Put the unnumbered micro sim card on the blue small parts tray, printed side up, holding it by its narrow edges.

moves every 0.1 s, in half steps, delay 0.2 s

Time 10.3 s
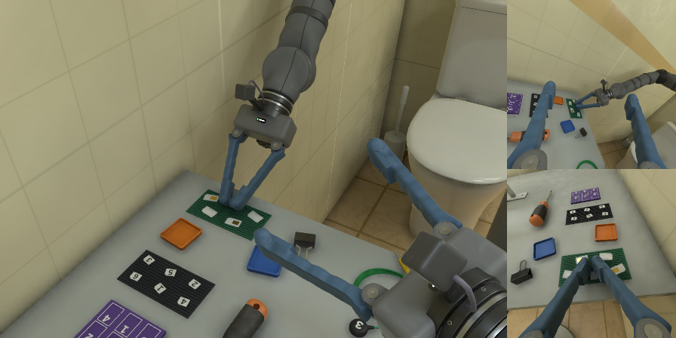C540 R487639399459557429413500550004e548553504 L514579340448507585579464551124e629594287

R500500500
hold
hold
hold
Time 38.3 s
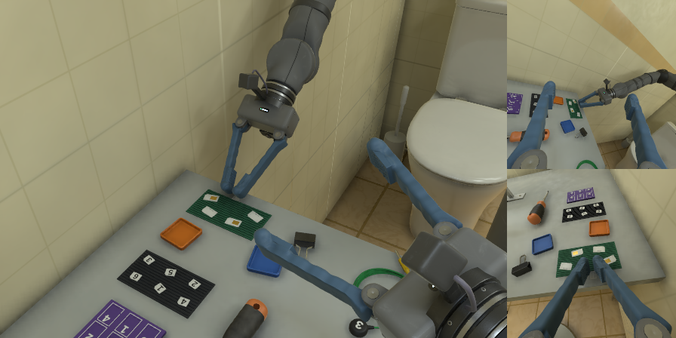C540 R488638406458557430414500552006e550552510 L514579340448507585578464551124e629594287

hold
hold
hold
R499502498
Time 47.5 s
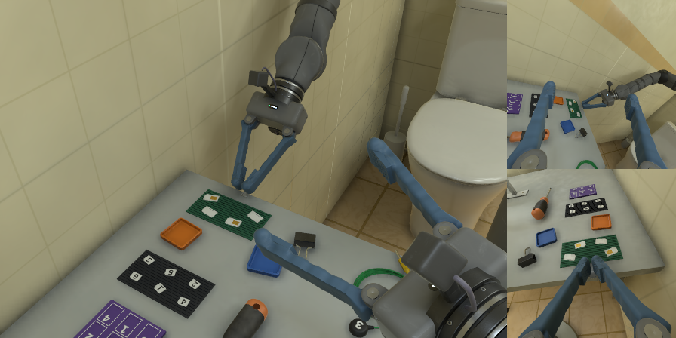C540 R492638408458557430414500551002e552552514 L514579340448507585578464551124e629594287

hold
hold
hold
hold
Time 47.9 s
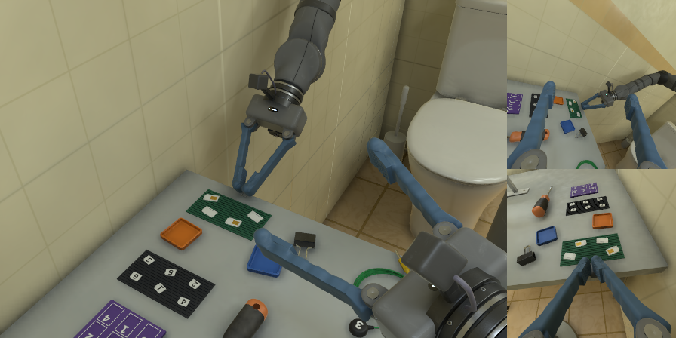C540 R492639408459557429413500550002e552553513 L514579340448507585578464551124e629594287

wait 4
R500502500
R500506500
R500508500
R500508500
R501504502500502500500
R501504504500504500500
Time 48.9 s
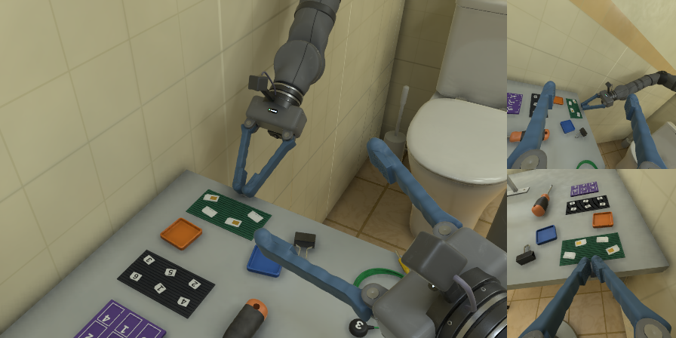C540 R492640408459557429413500550002e552553513 L514579340448507585578464551124e629594287

hold
hold
hold
R500502500
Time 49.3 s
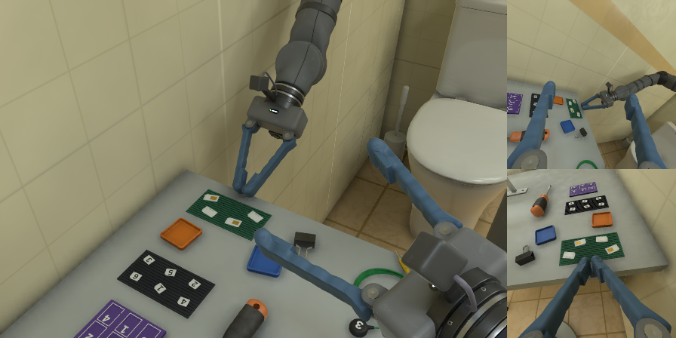C540 R492640408458557430414500551000e552554514 L514579340448507585578464551124e629594287

R500500500
R500496500500500500506
R500494500
R501490502500502500517
R499488502
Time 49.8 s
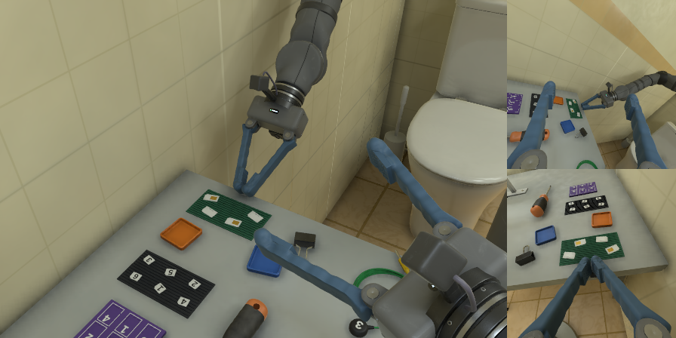C540 R492639408458557430414500552002e552553514 L514579340448507585578464551124e629594287

R497488505
R497492503
hold
hold
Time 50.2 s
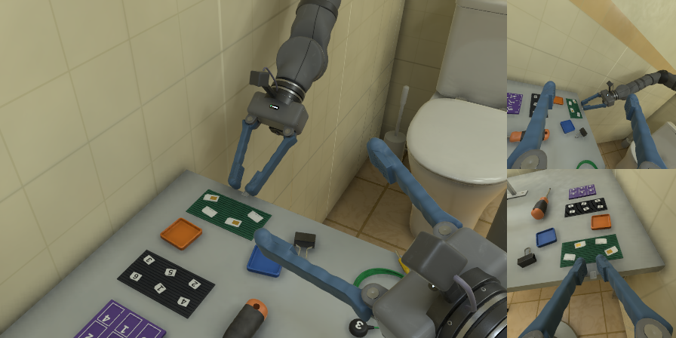C540 R492637409457557430415500552018e552551514 L514579340448507585578464551124e629594287

hold
R502500501496500501500
R503498503495500504500
R506500507488500508500
R508498508482500511500
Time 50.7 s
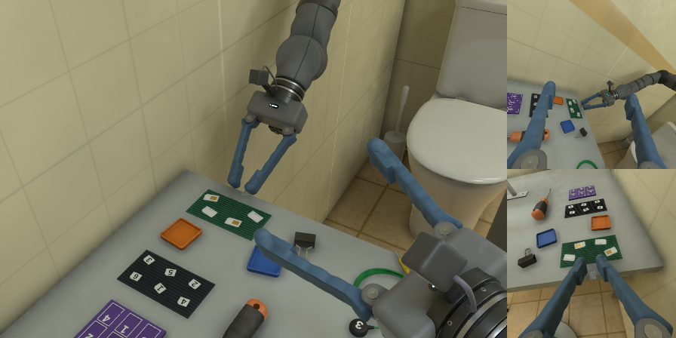C540 R492637409456555429415500552018e553553515 L514579340448507585579464551124e629594287

R512502511477500513500
R510502514475500515500
R508506512479500512500
R505508511484500511500
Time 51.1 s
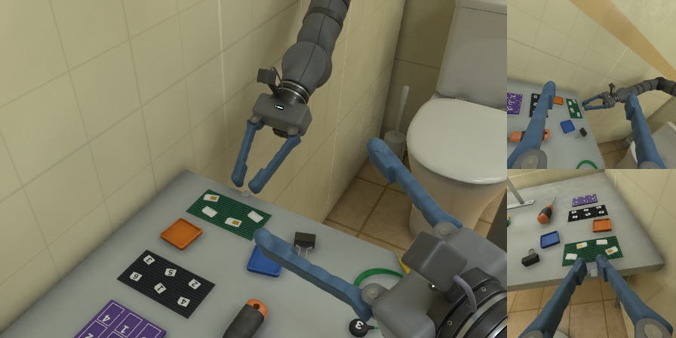C540 R494637411453543423415500552018e561568523 L514579340448507585579464551124e629594287

R502510506490500507500
R501512504
R500512500
R499510498
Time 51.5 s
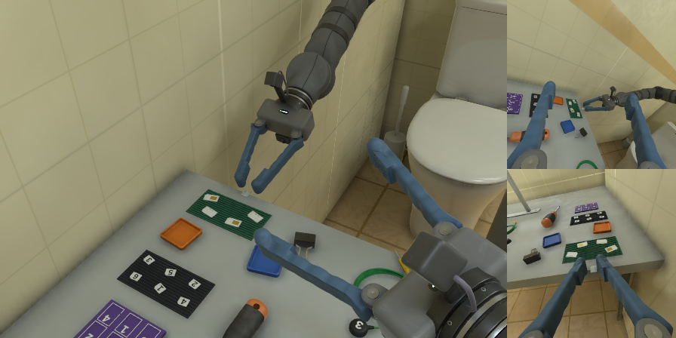C540 R494639412452538421415500552018e569580526 L514579340448507585578464551124e629594287

R499506496
R497504497
hold
R499500498
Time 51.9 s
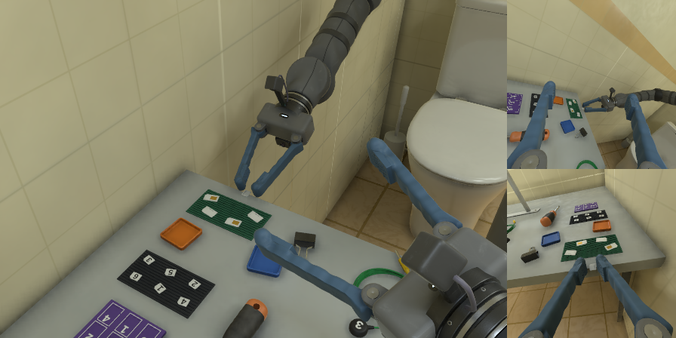C540 R494640412452537421415500552018e570582525 L514579340448507585578464551124e629594287

R499500498500500500496
hold
hold
R499500496500500500494
hold
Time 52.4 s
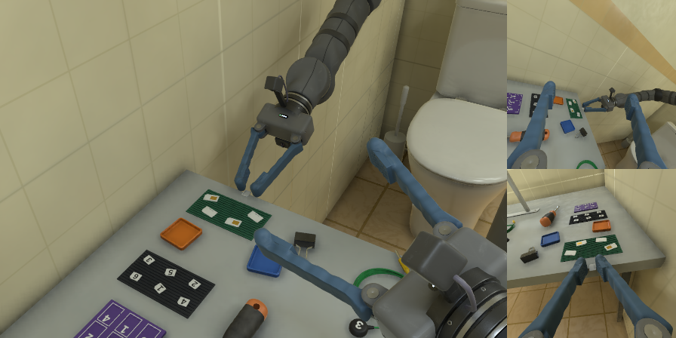C540 R494640411452537421415500552014e569582525 L514579340448507585578464551124e629594287

R499500498500500500497
hold
R499502498500500500504
hold
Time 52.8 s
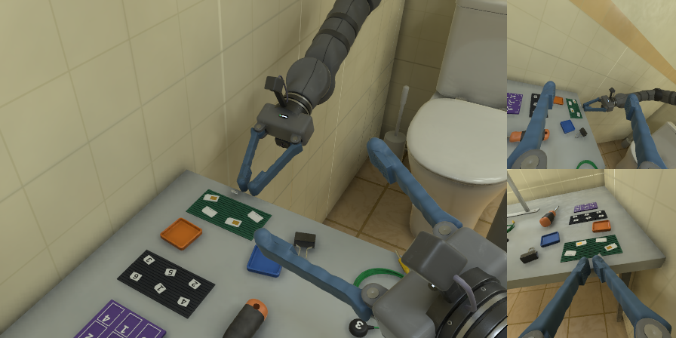C540 R494640411451537421415500552005e569582525 L514579340448507585578464551124e629594287

hold
hold
hold
hold
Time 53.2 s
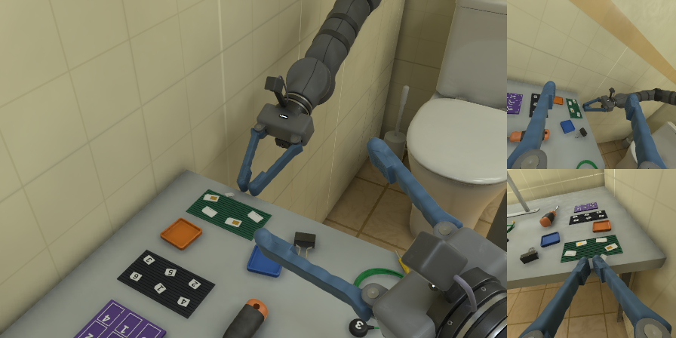C540 R494640411451537421415500552008e569582525 L514579340448507585579464551124e629594287

R500500500
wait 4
R498494501500500500503
R494488500504500499506
R482480495510500493500
R470478488518500489500
R458482483525500485500
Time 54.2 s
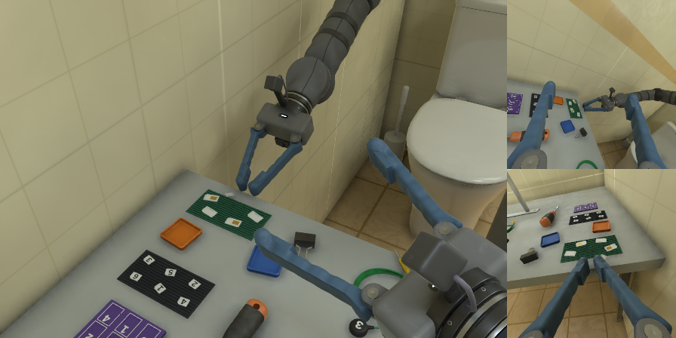C540 R493639411451538421415500552015e567578525 L514579340448507585578464551124e629594287

R454492484528500482500
R459498487525500485500
R470502490518500489500
R484502494511500495500
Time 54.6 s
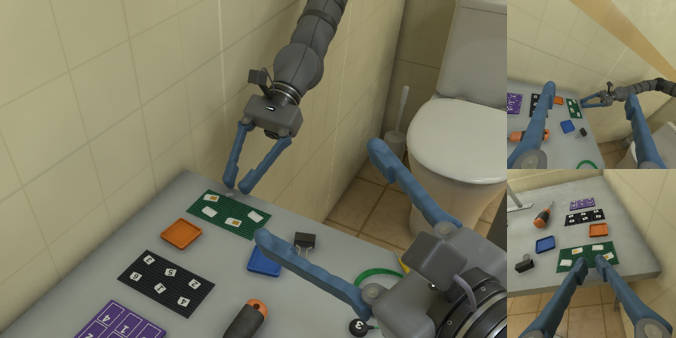C540 R486637408456553427415500552015e553557514 L514579340448507585578464551124e629594287

hold
hold
hold
hold
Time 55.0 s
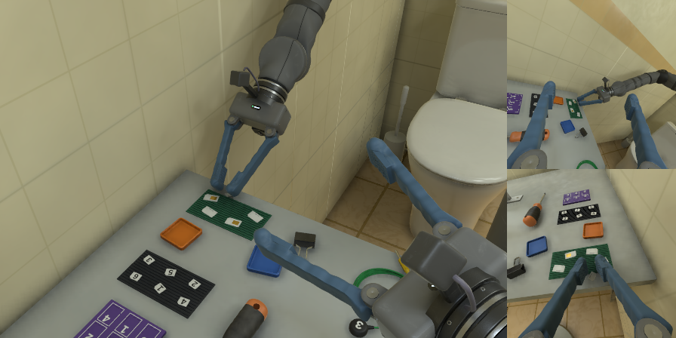C540 R484637407457557430415500552015e550551509 L514579340448507585579464551124e628594287

R500500500500504500493
R500502500500508500500
R502502501500516500500
R501502504500522500500
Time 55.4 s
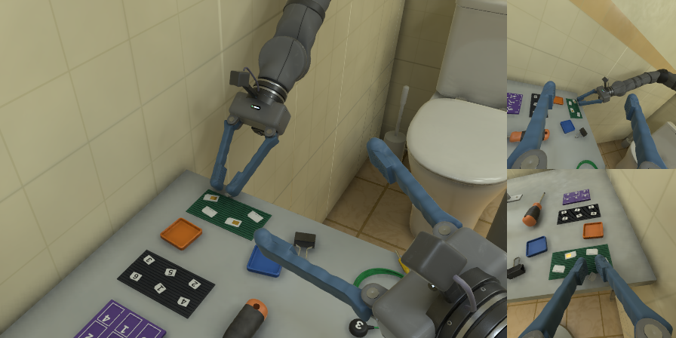C540 R484637407456557431416500554008e550551509 L514579340448507585579464551124e629594287

R501502504500530500500
R501502504500538500500
R501502504500542500500
R502504506502544499500
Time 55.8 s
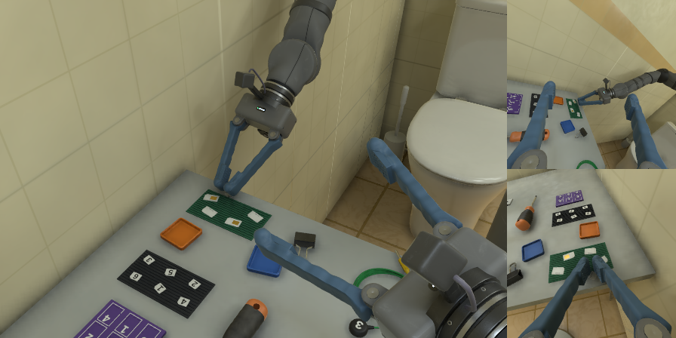C540 R484637408446557438425500566005e549550508 L514579340448507585578464551124e629594287

R502506508502544499500
R504506507502544499500
R504506505500540500500
R502504506500536500500
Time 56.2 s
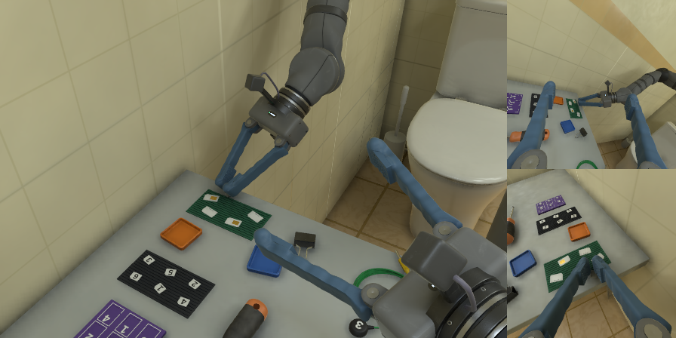C540 R485638409433557454443500582005e548551503 L514579340448507585578464551124e629594287

R501504504500526500500
R501502502502520501500
R500504500
R500506500
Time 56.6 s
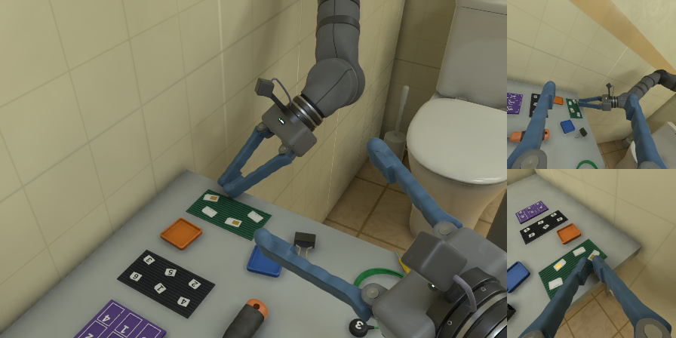C540 R485638409426558465457501590005e548555500 L514579340448507585578464551124e629594287

R500506500500502500500
R500506500
R500506500
R501506504
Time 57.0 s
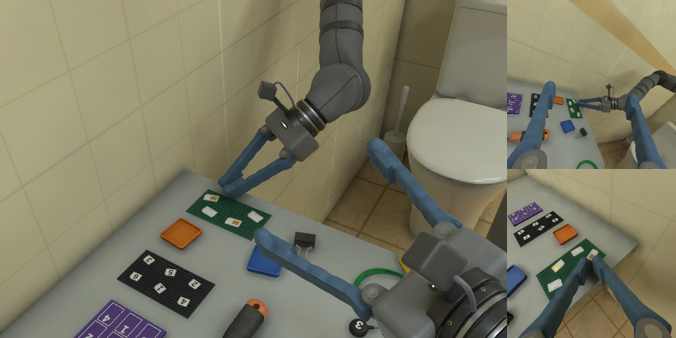C540 R485639409425557468461500592005e548556498 L514579340448507585578464551124e629594287

hold
R502506506
R502506508
hold
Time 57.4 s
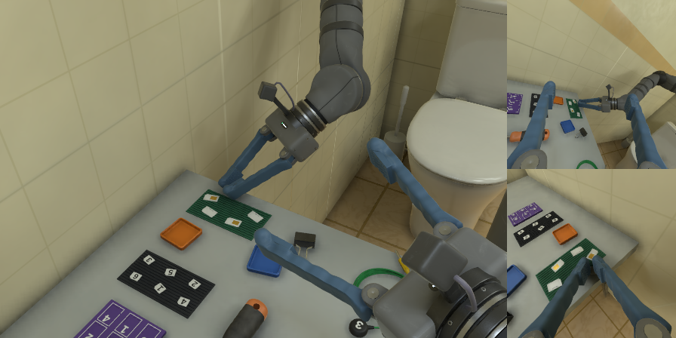C540 R485639410425557468461500592005e548556499 L514579340448507585578464551124e629594287

R502504508
R502504506
R501504504500500500497
hold
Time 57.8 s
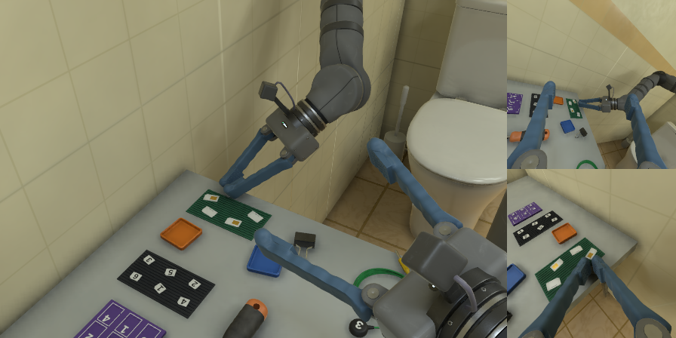C540 R485640410425557468461500592004e548556500 L514579340448507585578464551124e629594287

hold
hold
hold
hold
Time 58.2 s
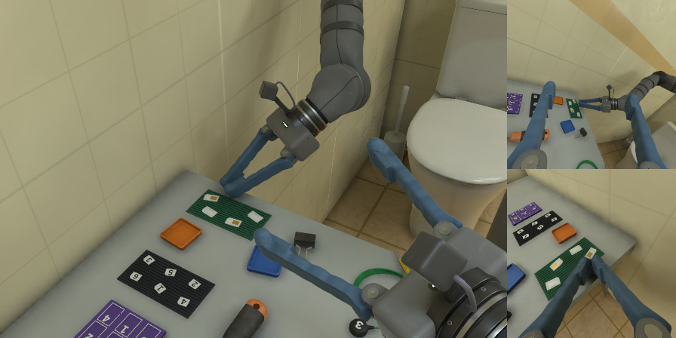C540 R485640410424557468461500592000e548556500 L514579340448507585579464551124e629594287

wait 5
R501504502
R502504501
R506504500
R508504500
R510504499
R512504497499500498506
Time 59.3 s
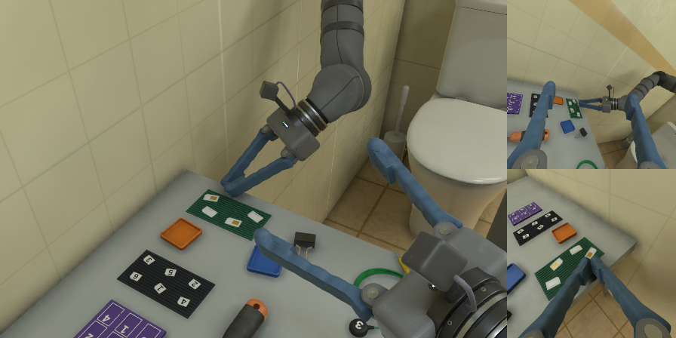C540 R486640410424557468461500592000e548557500 L514579340448507585579464551124e629594287

R512504497
R512504497
hold
R506504498500500500500
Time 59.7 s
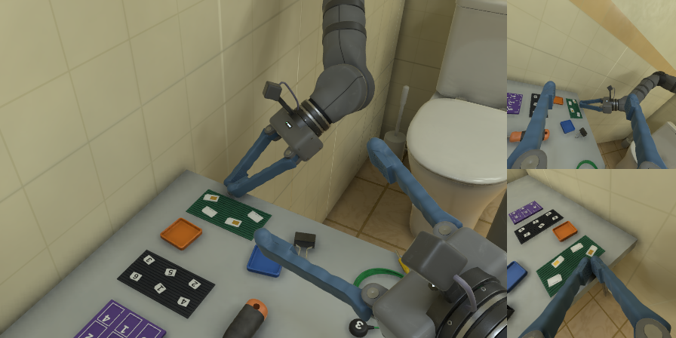C540 R487640410425557468461500592002e548557500 L514579340448507585578464551124e629594287

hold
hold
R500500500500500500500
hold
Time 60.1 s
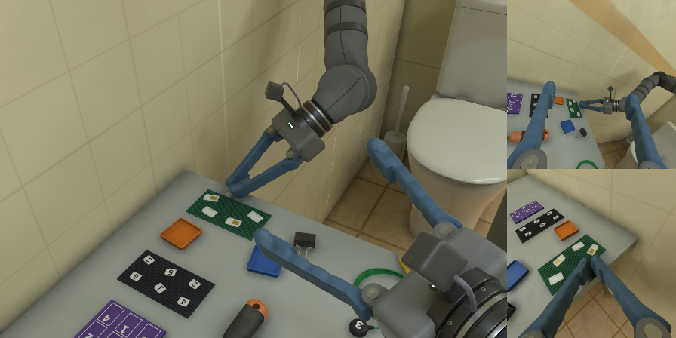C540 R488640410424557468461500592002e548557500 L514579340448507585578464551124e629594287

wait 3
R500498500500500500516
R500496500
R500492500
R498490501500498500500
R494490502500492500500
R490490501499482498500
R489492499499474498500
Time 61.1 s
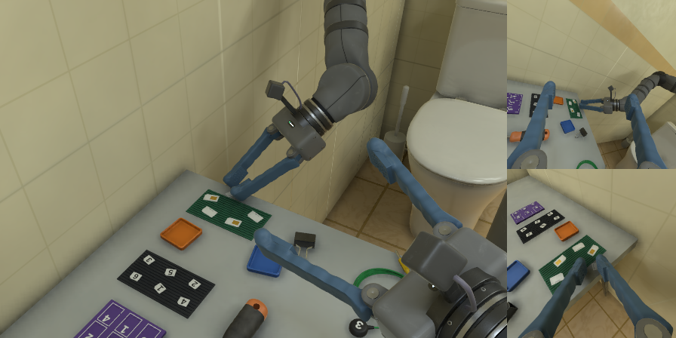C540 R488638410425557467460500591018e548556501 L514579340448507585578464551124e629594287

R491494498500470500500
R496498499500476500500
hold
hold
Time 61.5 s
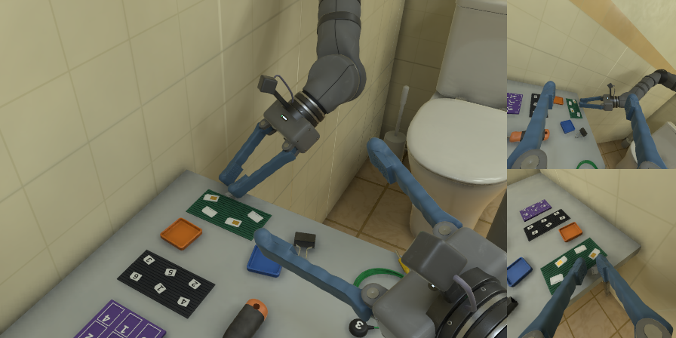C540 R486637410430557457448500585018e548552504 L514579340448507585578464551124e629594287

hold
hold
R498502499500504500489
R493504498500506500500
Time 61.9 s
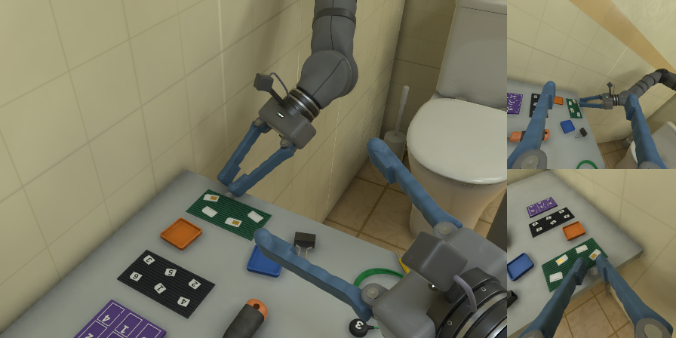C540 R486637410432557455445500583018e548551505 L514579340448507585578464551124e629594287

R491508496500510500500
R491510498500510500500
R494508500500508500500
hold
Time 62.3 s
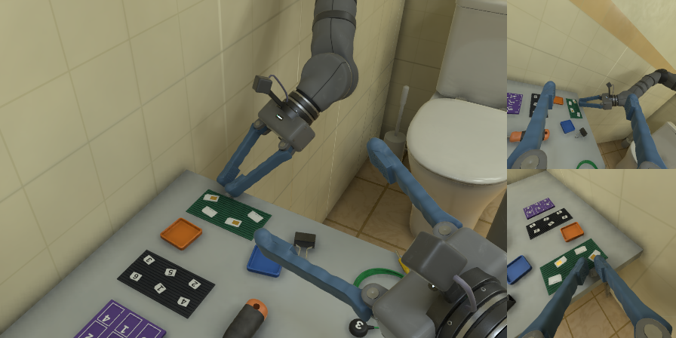C540 R485638410430557458448500586004e548553503 L514579340448507585578464551124e629594287

hold
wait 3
R500504500
R500506500
R500508500
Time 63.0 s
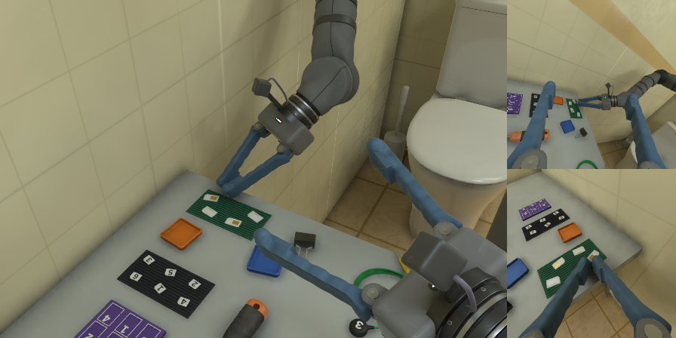C540 R484639410429557459450500587004e548553502 L514579340448507585578464551124e629594287

R500506500
hold
R502506501
R507506502
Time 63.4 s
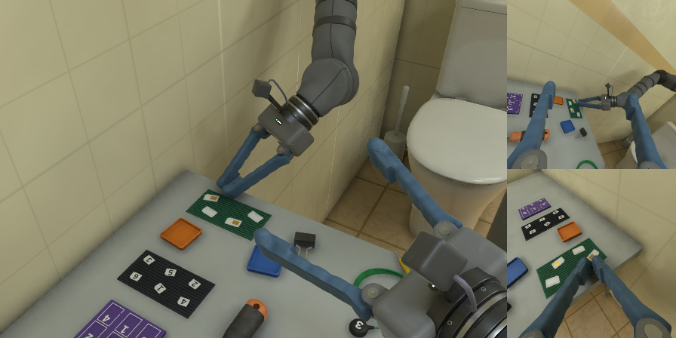C540 R484640410429557459450500587004e548554502 L514579340448507585579464551124e629594287

R509506502
R513504501
R515504500500500500497
R515504500500500500504
R514504498
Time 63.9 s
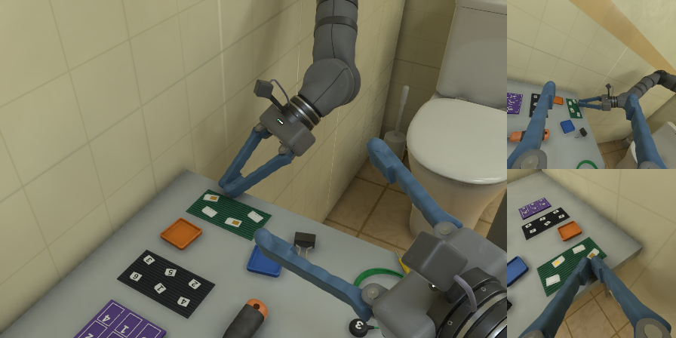C540 R486640410429557459450500587004e548555503 L514579340448507585578464551124e629594287

R514504498
R512504497499502498500
R508504498499514498500
R504504501499528498497
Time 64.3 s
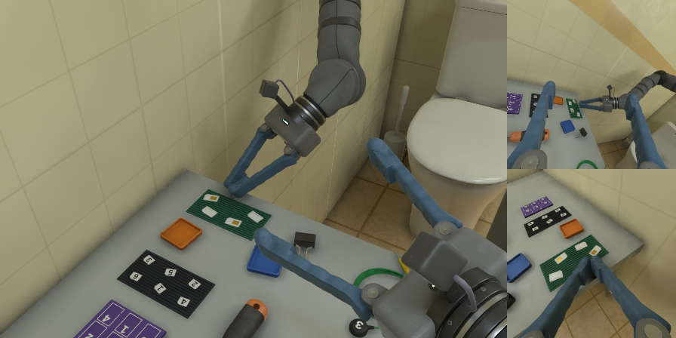C540 R488640409429557459450500587000e549555503 L514579340448507585579464551124e629594287

R501504502500538500500
R499504502500542500500
R499504504500544500500
R499504504500544500507e500540448
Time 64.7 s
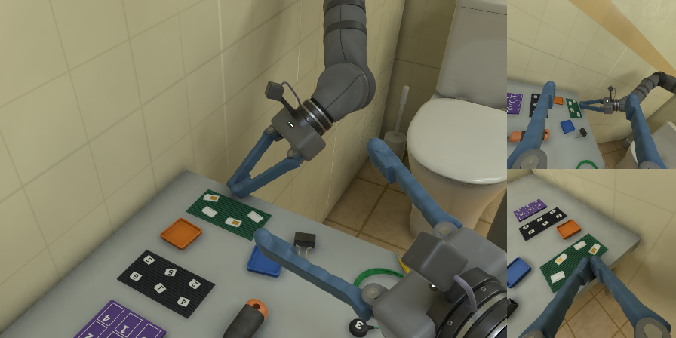C540 R488640410424557470463500593000e548560499 L514579340448507585578464551124e629594287

R501504504499544498500
R501504504499544498500
R501504504502544499497
R501504504502544499500
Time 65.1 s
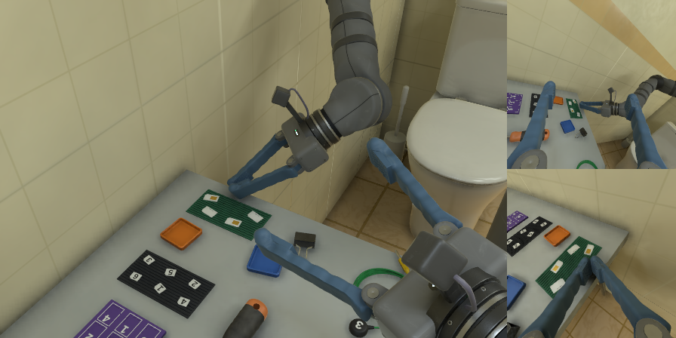C540 R488640410418557492490501600000e549566491 L514579340448507585578464551124e629594287

R502504506500546500503
R502504506500546500500
R501504504500538500500
R501504502500524500500
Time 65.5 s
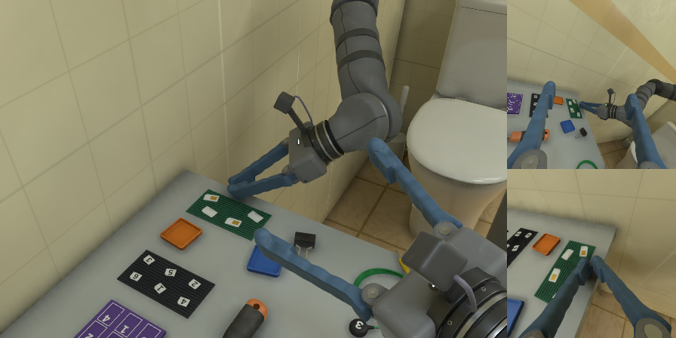C540 R488640411419557510512500599000e551574481 L514579340448507585578464551124e629594287

hold
hold
hold
R500500500
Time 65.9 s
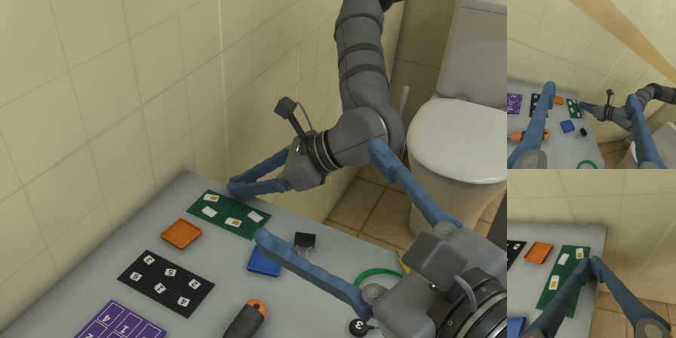C540 R488640411421557521526500597000e552577476 L514579340448507585578464551124e629594287

hold
hold
hold
hold
hold
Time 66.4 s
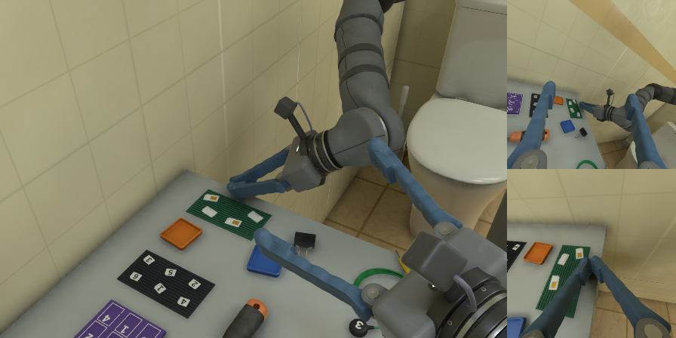C540 R488640411421557521526500597003e552577476 L514579340448507585578464551124e629594287

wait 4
R500498500500500500515
R500496500
R500494500
R500492500500498500509
R500490500500492500500
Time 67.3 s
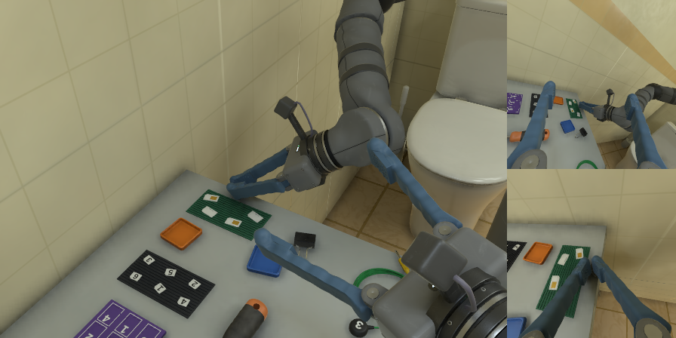C540 R488639411421557521526500597004e552576476 L514579340448507585578464551124e629594287

R499492498500484500500
R499492504500476500500
R498496507500472500505
hold
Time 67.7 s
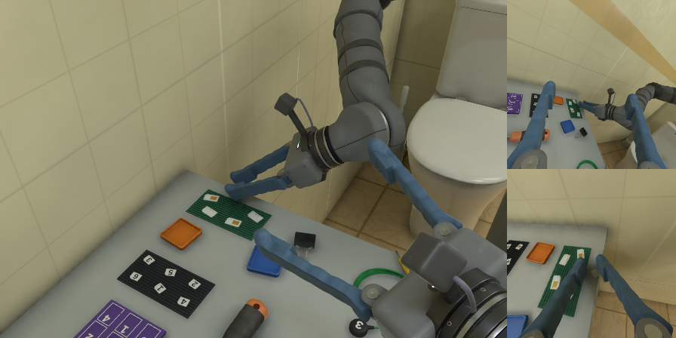C540 R488638411420557517520500598012e551574480 L514579340448507585579464551124e629594287

R497500503500488500500
R500500500
hold
hold
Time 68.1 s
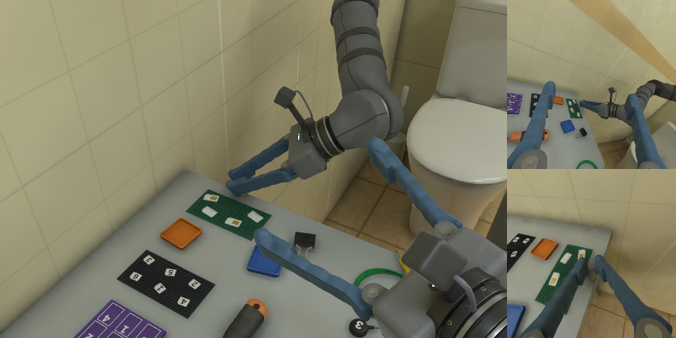C540 R488638412418557508510500600015e550571485 L514579340448507585578464551124e629594287

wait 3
R499502498500498500491
R499502498500496500500
R499506498500490500500
R501506498500486500500
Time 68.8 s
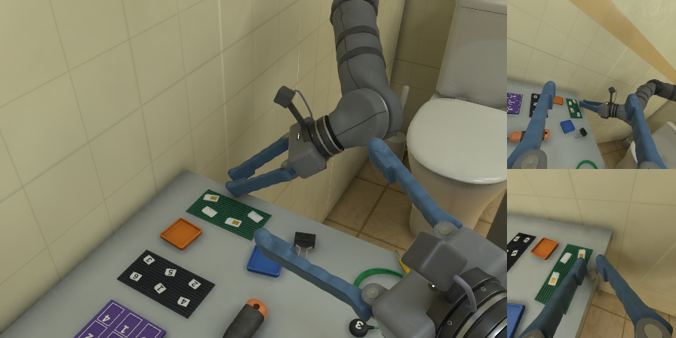C540 R488638412418557507508500600017e550571485 L514579340448507585578464551124e629594287

R501508498500484500500
R501506498500486500500
hold
hold
